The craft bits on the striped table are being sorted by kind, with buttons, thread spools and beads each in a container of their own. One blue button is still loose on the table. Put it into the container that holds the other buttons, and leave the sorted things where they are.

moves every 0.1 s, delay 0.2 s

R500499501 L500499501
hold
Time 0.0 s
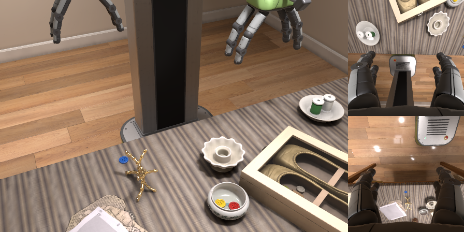C538 R450588441500600500591500541126t518426647i518574647m482574647r482426647e469550511 L548588418500600500409500459126t518574647i518426647m482426647r482574647e553545492

hold
hold
L501499502
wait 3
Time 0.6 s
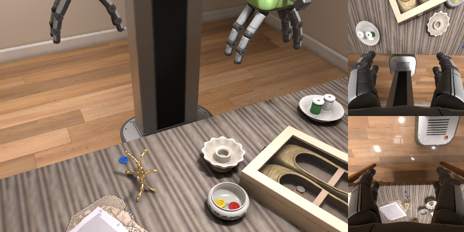C538 R450588441500600500591500541126t518426647i518574647m482574647r482426647e469550511 L548588418500600500409500459126t518574647i518426647m482426647r482574647e553545492

hold
R502500500
R505502492498500500500t500506500i500494500m500494500r500506500
R509504482497499499500t500512500i500489500m500489500r500511500e496504489
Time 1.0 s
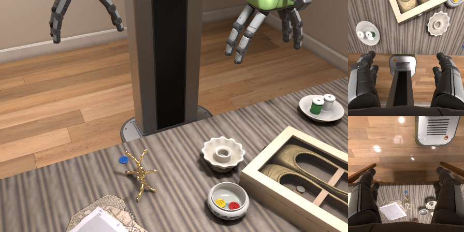C538 R450588441500600500591500541126t518426647i518574647m482574647r482426647e469550511 L548588418500600500409500459126t518574647i518426647m482426647r482574647e553545492

R513508471496499498500t500511500i500489500m500489500r500511500e495505481
R516511463495498497500t500509499i500490499m500490499r500510499 L500500501
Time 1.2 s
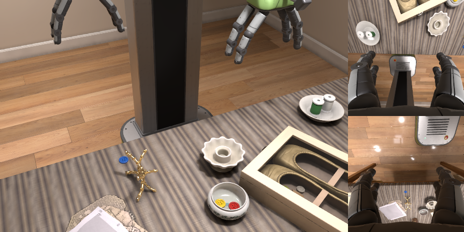C538 R450589440500600499591500541126t518428647i518572647m482572647r482428647e468550511 L548588418500600500409500459126t518574647i518426647m482426647r482574647e553545492

R518515459494498497500t500506500i500489500m500489500r500511500
R519516457493498497500t500505500i500489500m500489500r500511500
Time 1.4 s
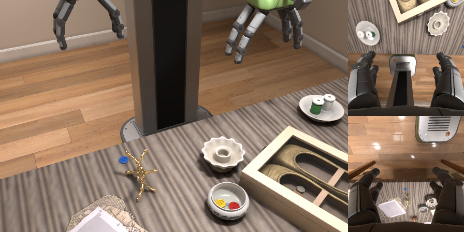C538 R453590434501600497591500542110t518437647i518563647m482563647r482437647e467551507 L548588418500600500409500459126t518574647i518426647m482426647r482574647e553545492

R519519458493498497500t500505500i500488500m500488500r500512500
R518520459493498497500t500507500i500489498m500489498r500511498
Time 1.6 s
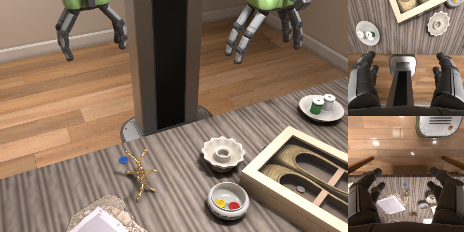C538 R456593425503600494590500543100t518441647i518557647m482557647r482443647e466554502 L548588418500600500409500459126t518574647i518426647m482426647r482574647e553546492

R518523461493499497500t500508500i500489493m500489493r500511493
R518524461493499497500t500508500i500488487m500488487r500512487
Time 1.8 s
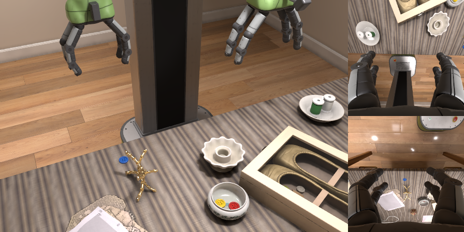C538 R460597416505599490589500545090t518444647i518550647m482550647r482450647e466556496 L548588418500600500409500459126t518574647i518426647m482426647r482574647e553546492

R517525462493498497500t500509497i500488486m500488486r500512486
R516526462493498497500t500509494i500489491m500489491r500511491
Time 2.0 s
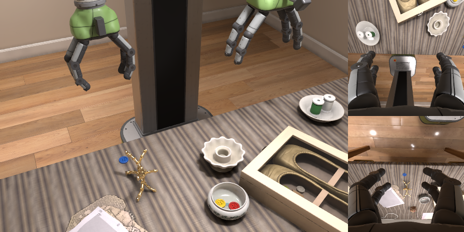C538 R464602407507599486589500546077t518449647i518543644m482543644r482457644e466557492 L548588418500600500409500459126t518574647i518426647m482426647r482574647e553546492

R516527465493498497500t500509491i500490496m500490496r500510496
R515526468493499497500t500510488i500497499m500497499r500503499
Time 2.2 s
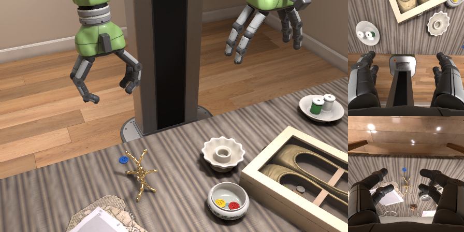C538 R467607399510598482588500547063t518455646i518534635m482534635r482466635e466558487 L548588418500600500409500459126t518574647i518426647m482426647r482574647e553546492

R512522474494499497500t500511489i500496499m500496499r500504499
R509516481495499498500t500509494
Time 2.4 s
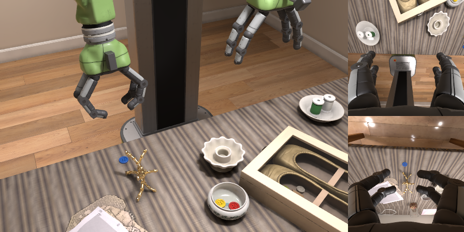C538 R471613391512597479588500548051t518461641i518528631m482528631r482472631e466558482 L548588418500600500409500459126t518574647i518426647m482426647r482574647e553546492

R505508491t500507498
Rt500499502i500498499m500498499r500502499
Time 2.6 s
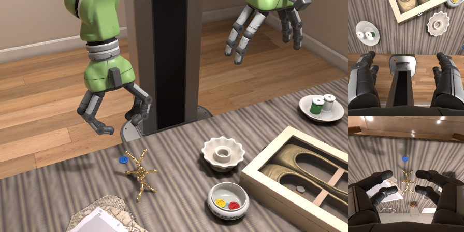C538 R473618385514596475587500548042t518468633i518526631m482526631r482474631e466557478 L548588418500600500409500459126t518574647i518426647m482426647r482574647e553546492

Rt500501501i500489496m500489496r500511496
Rt500503499i500500501m500500501r500500501
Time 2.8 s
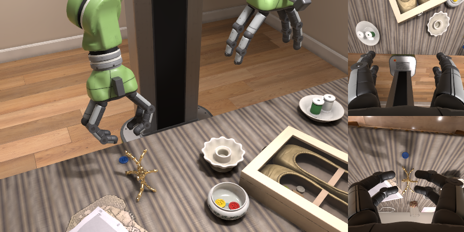C538 R475621382515595473587500549035t518473631i518525630m482525630r482475630e466557477 L548588418500600500409500459126t518574647i518426647m482426647r482574647e553546492

Ri500502501m500502501r500498501
Rt500502499i500505502m500505502r500495502
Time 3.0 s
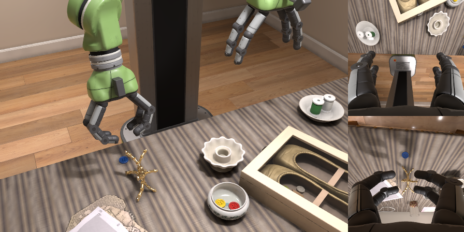C538 R475621383515595473587500549033t518472632i518522629m482522629r482478629e466557477 L548588418500600500409500459126t518574647i518426647m482426647r482574647e553546492

hold
hold
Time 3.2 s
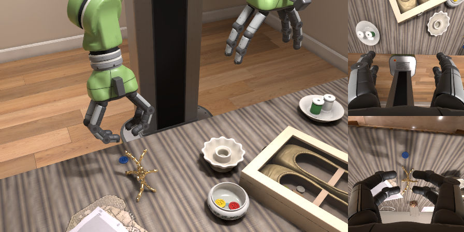C538 R475620383515595473587500549030t518476631i518522630m482522630r482478630e466557477 L548588418500600500409500459126t518574647i518426647m482426647r482574647e553546492

R500498502
hold
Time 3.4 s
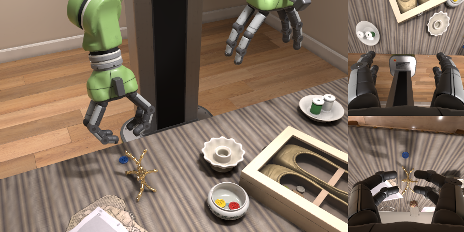C538 R475621383515595473587500549031t518476631i518524630m482524630r482476630e466557477 L548588418500600500409500459126t518574647i518426647m482426647r482574647e553546492

hold
hold
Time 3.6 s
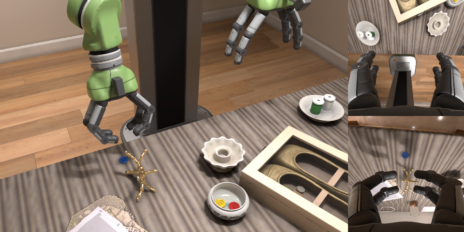C538 R475620383515595473587500549031t518476631i518524630m482524630r482476630e466557477 L548588418500600500409500459126t518574647i518426647m482426647r482574647e553546492

R501502501 L501502501
R501508501e500509498 L501508501e500507499
R500517501e500518498 L501516502e500516499
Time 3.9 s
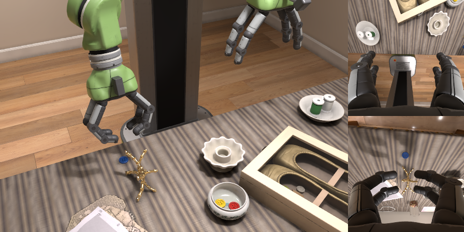C538 R474620383515595473587500549031t518476631i518524630m482524630r482476630e466557477 L548588418500600500409500459126t518574647i518426647m482426647r482574647e553546492

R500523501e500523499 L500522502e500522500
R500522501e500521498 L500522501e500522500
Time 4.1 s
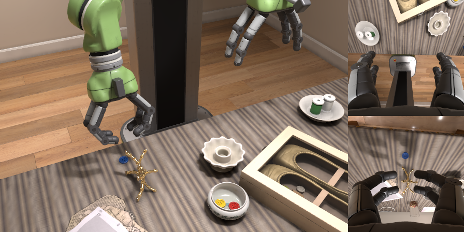C538 R475622383515595473587501549031t518476631i518524630m482524630r482476630e466558477 L548590418500600500409500459126t518574647i518426647m482426647r482574647e553547492

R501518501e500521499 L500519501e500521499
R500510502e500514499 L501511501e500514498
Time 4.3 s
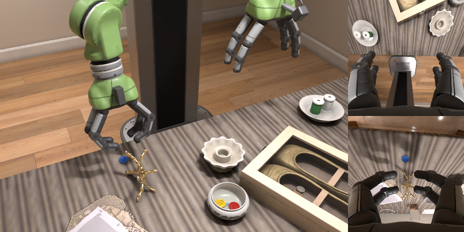C538 R474627383515595473587500549031t518476631i518524630m482524630r482476630e466563477 L548595418500600500409500459126t518574647i518426647m482426647r482574647e553551492

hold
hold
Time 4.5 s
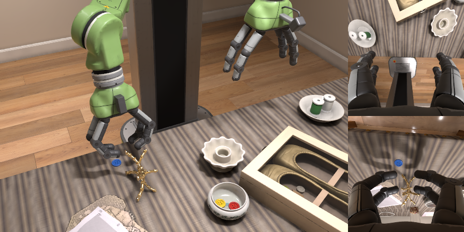C538 R475631383515595473587500549031t518476631i518524630m482524630r482476630e466567477 L548599418500600500409500459126t518574647i518426647m482426647r482574647e553556492

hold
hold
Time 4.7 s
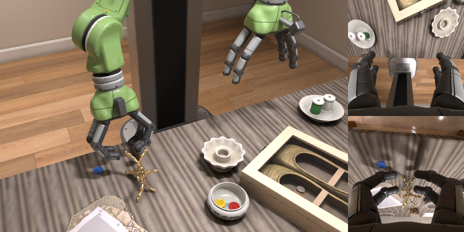C538 R474632383515595473587500549031t518476631i518524630m482524630r482476630e466569477 L548600418500600500409500459126t518574647i518426647m482426647r482574647e553557492

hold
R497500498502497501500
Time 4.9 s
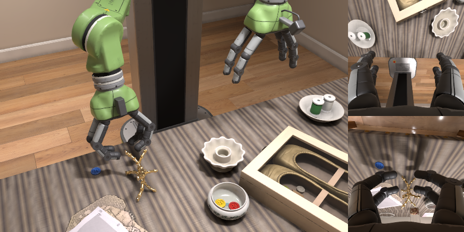C538 R474632383515595473587500549031t518476631i518524630m482524630r482476630e466569477 L548600418500600500409500459126t518574647i518426647m482426647r482574647e553557492

R493500495504493502500 L500499502
R490500493506489504500
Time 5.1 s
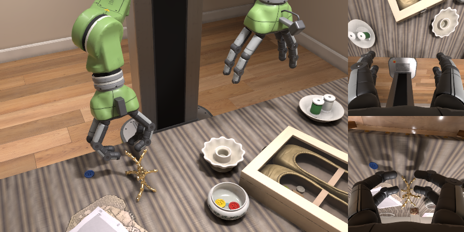C538 R474632383515595473587500549031t518476631i518524630m482524630r482476630e466569477 L548600418500600500409500459126t518574647i518426647m482426647r482574647e553557492

R488501492508486506500
R487501492509485507500
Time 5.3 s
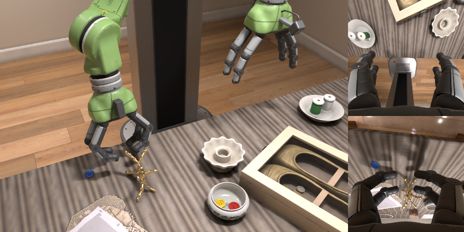C538 R473632382515596476585500553031t518476631i518524630m482524630r482476630e466568474 L548600418500600500409500459126t518574647i518426647m482426647r482574647e553557492

R487500492508485507500
R488500493508486507500
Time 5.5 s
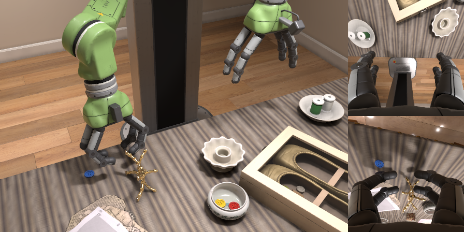C538 R471633380513598483579500561031t518476631i518524630m482524630r482476630e465565468 L548600418500600500409500459126t518574647i518426647m482426647r482574647e553557492

R489499493507486508500
R491499494506488507500
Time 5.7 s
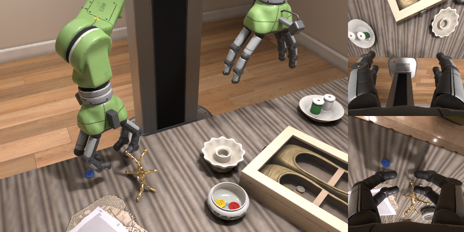C538 R468633378510599490572500569031t518476631i518524630m482524630r482476630e465562462 L548600418500600500409500459126t518574647i518426647m482426647r482574647e553557492

R493500496504491506500
R496499498502495503500
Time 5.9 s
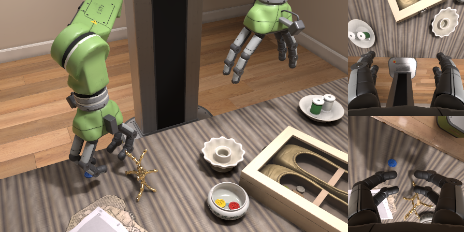C538 R465633377505600496565500576031t518476631i518524630m482524630r482476630e465558456 L548600418500600500409500459126t518574647i518426647m482426647r482574647e553557492

hold
hold
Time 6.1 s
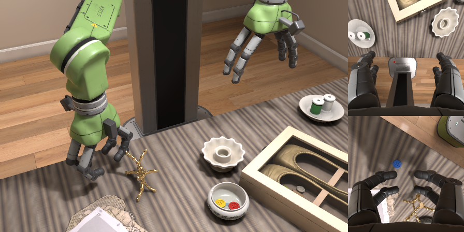C538 R463634376502600500560499580031t518476631i518524630m482524630r482476630e465556452 L548600418500600500409500459126t518574647i518426647m482426647r482574647e553557492

hold
hold
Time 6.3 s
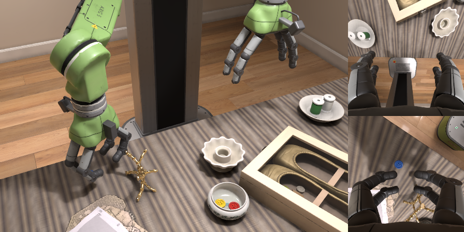C538 R463634376501600500558499581031t518476631i518524630m482524630r482476630e465555451 L548600418500600500409500459126t518574647i518426647m482426647r482574647e553557492

R496498499
R492498496499500501500
R490498495
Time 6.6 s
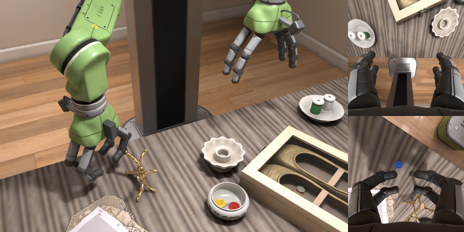C538 R463634376501600500558499581031t518476631i518524630m482524630r482476630e465555451 L548600418500600500409500459126t518574647i518426647m482426647r482574647e553557492

R492499497
R495498499
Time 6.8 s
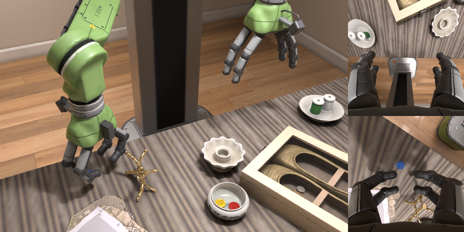C538 R461633374500600500558500581031t518476631i518524630m482524630r482476630e464555451 L548600418500600500409500459126t518574647i518426647m482426647r482574647e553557492

hold
hold
